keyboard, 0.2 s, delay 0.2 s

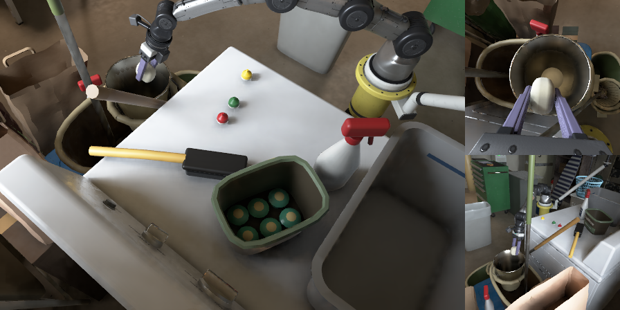R -223 829 770, -37 93 4, 57 19 80, 42. Camera 1637, 5 86 51, 100 -5 0

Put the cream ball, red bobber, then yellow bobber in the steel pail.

> a5 f37 w4 x4
